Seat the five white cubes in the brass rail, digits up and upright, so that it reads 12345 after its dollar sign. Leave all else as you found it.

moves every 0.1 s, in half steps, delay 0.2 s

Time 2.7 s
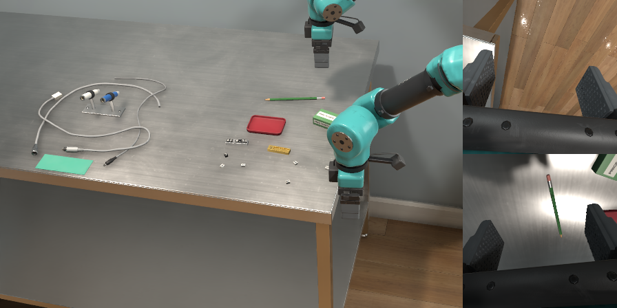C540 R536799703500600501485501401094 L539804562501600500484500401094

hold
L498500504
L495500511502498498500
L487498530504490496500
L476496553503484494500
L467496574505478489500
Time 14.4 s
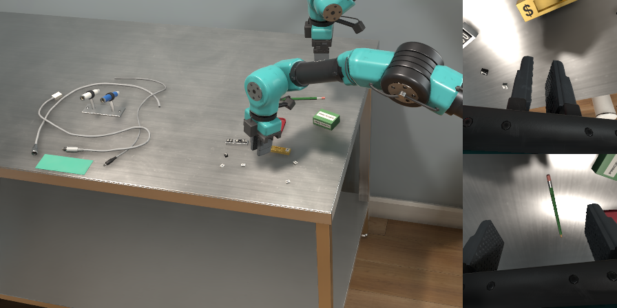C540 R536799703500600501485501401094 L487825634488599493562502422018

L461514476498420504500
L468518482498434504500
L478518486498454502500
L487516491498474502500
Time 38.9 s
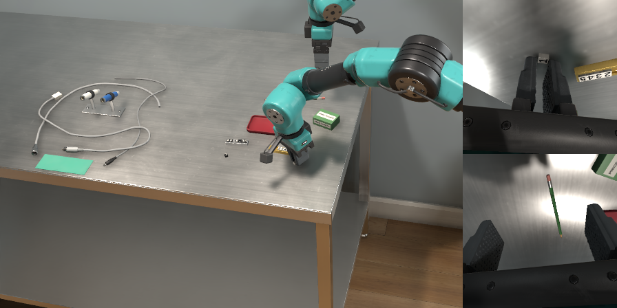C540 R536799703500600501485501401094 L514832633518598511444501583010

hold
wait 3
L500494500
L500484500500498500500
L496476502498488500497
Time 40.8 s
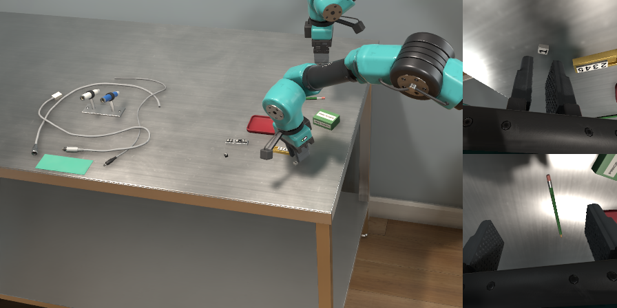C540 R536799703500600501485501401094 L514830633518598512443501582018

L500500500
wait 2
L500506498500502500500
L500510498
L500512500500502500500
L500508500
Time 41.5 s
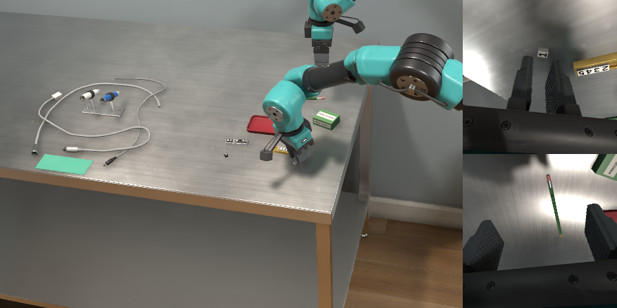C540 R536799703500600501485501401094 L514831633518598511443501582018

hold
hold
L500502500500500500497
hold
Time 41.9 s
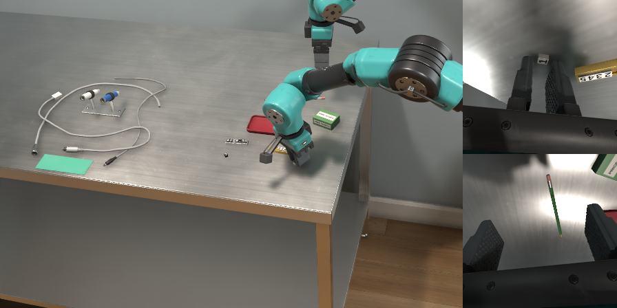C540 R536799703500600501485501401094 L514833632518598511444501583018

L500500500500500500497
hold
L500500500500500500497
L500500500
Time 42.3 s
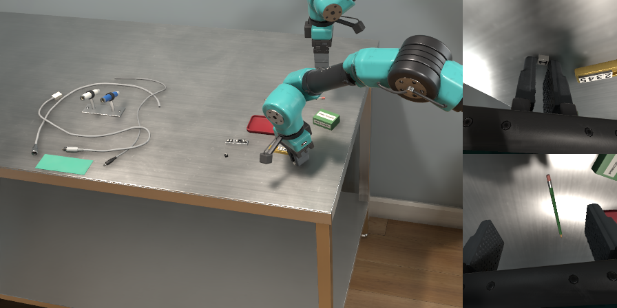C540 R536799703500600501485501401094 L514833632518598511444501583013

L500500500500500500497
hold
hold
hold
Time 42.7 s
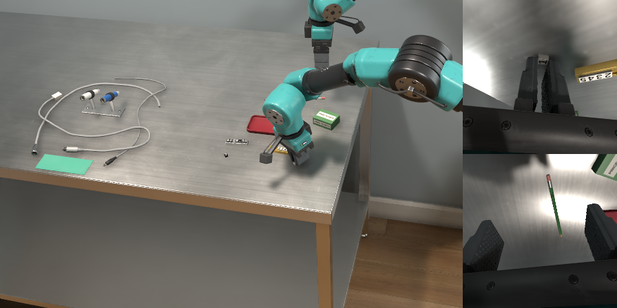C540 R536799703500600501485501401094 L514833632518598511444501583009

L500492500
L500484500500498500500
L496474502498488500500
L491470507496472500500
L483472512494448501500
L478482517492426501500
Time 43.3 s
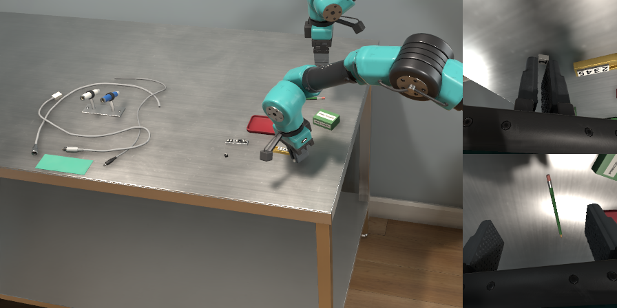C540 R536799703500600501485501401094 L513830633518598511441501581009

L474492519492412501500
L472498521494406501500
L470500522496402500500
L470500522498402500500
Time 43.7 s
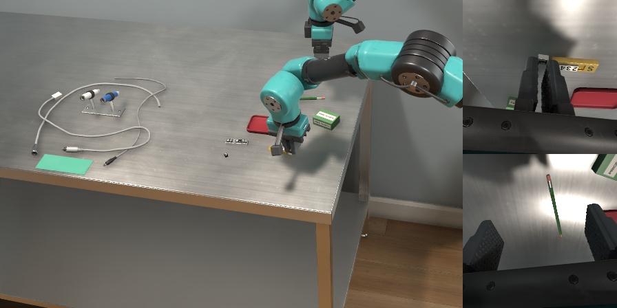C540 R536799703500600501485501401094 L509825636510599513409504541009

L470500522502404500500
L470502522504404500500
L470506520508402499500
L470508520510404501500
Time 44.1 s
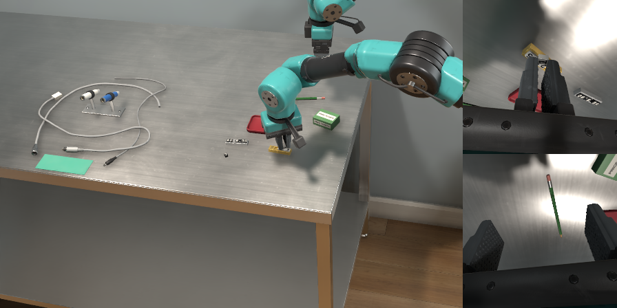C540 R536799703500600501485501401094 L502825641500599515405504469009

L476510517510416499500
L482514514510436499500
L489514509506462499500
L495510505502484500500
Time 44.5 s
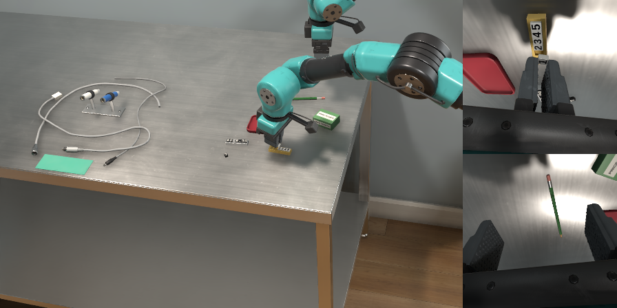C540 R536799703500600501485501401094 L496827645489598517447508415009

hold
hold
hold
L500504500500498500500
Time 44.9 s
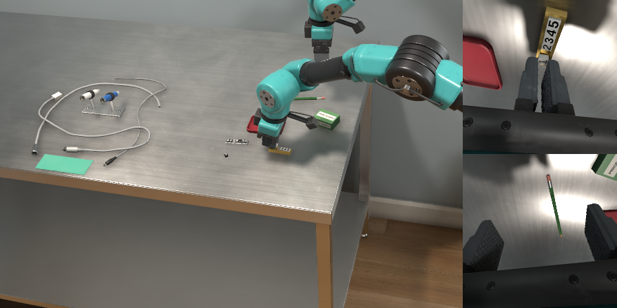C540 R536799703500600501485501401094 L495829646486598517464511407009

L502508500
L502508498
L502504498
L502504500
hold
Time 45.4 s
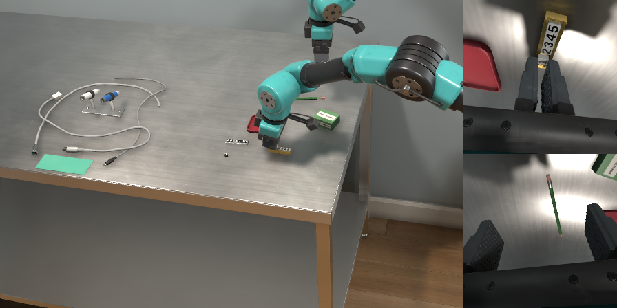C540 R536799703500600501485501401094 L495830646486598517465511407009

L500502498
L500502496498500500500
L500504498488500503500
L500504502481500508500
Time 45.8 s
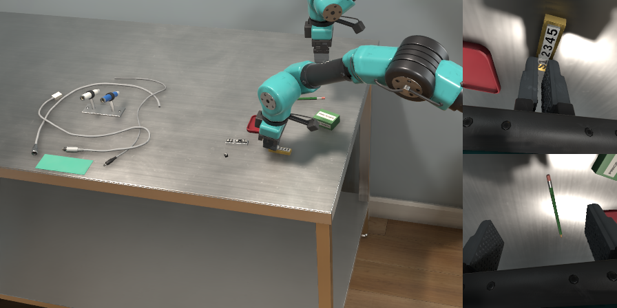C540 R536799703500600501485501401094 L495831646486598517464511407009

L500502502487500506500
hold
L500500500
hold
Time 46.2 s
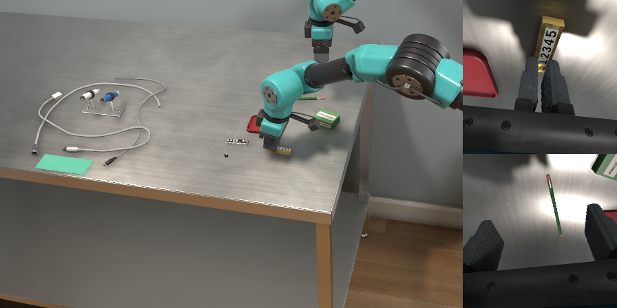C540 R536799703500600501485501401094 L495831646482598507464501407009

L500500500500500500509
hold
hold
hold
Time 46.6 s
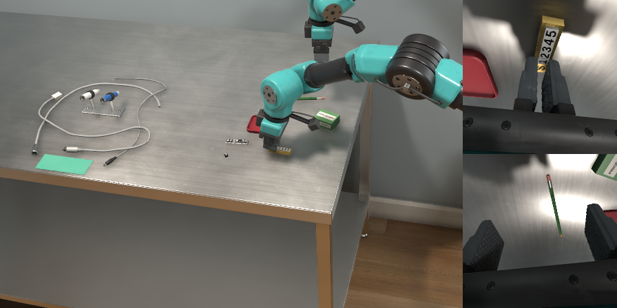C540 R536799703500600501485501401094 L495831646482598507464500407015

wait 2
L502488500
L502474500500500500540
L508460497500500498540
L515448492497500494538
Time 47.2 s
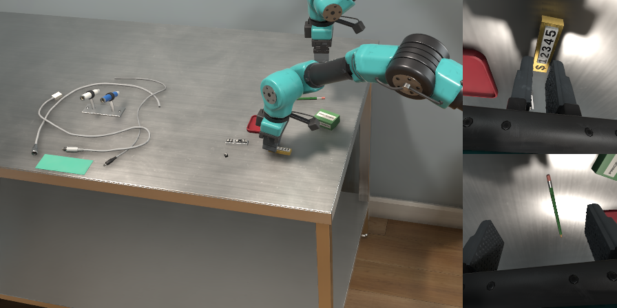C540 R536799703500600501485501401094 L495830646482598507464500407018

L528442485497500490500
L538446481495500489500
L544450479494500487500
L546458478494500485500
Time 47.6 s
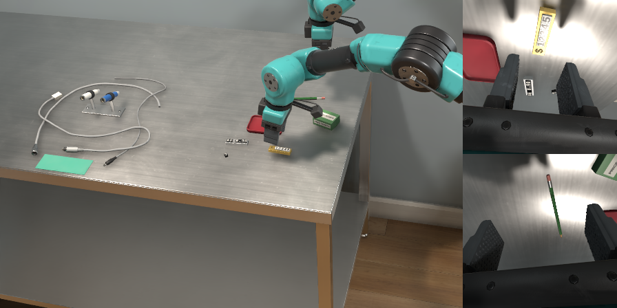C540 R536799703500600501485501401094 L499820644486599506464501407050

L542466479494500487500
L536468482495500489500
L525476487497500492500
L513486494499500494500
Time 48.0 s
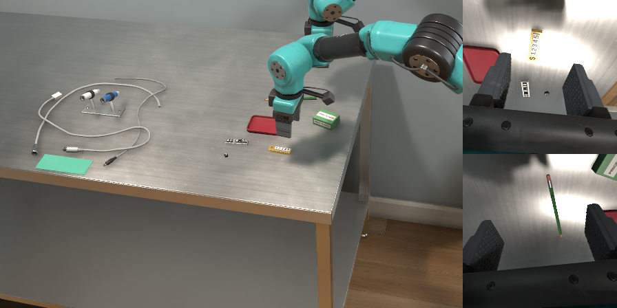C540 R536799703500600501485501401094 L508810639496600502464500407061

L506494497
hold
hold
hold
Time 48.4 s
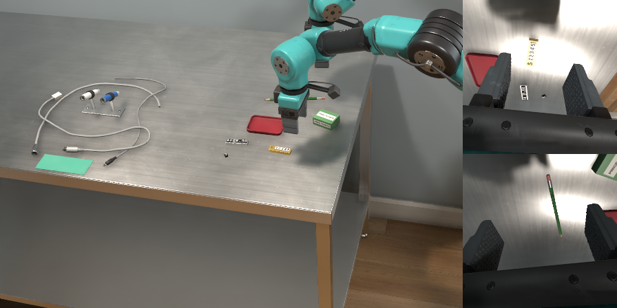C540 R536799703500600501485501401094 L512807637500600500464500407061

hold
hold
hold
hold
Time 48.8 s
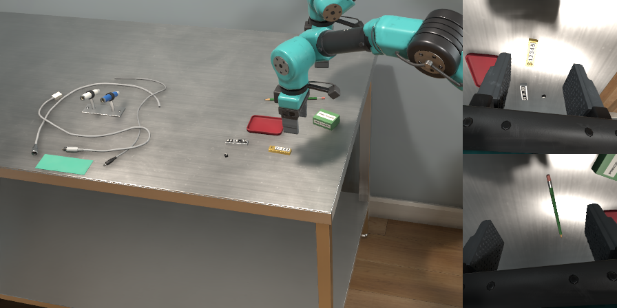C540 R536799703500600501485501401094 L512807637500600500464500407061

hold
hold
hold
hold
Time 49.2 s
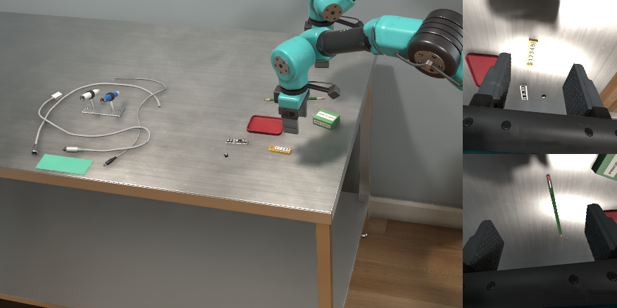C540 R536799703500600501485501401094 L512807637500600500464500407061

done
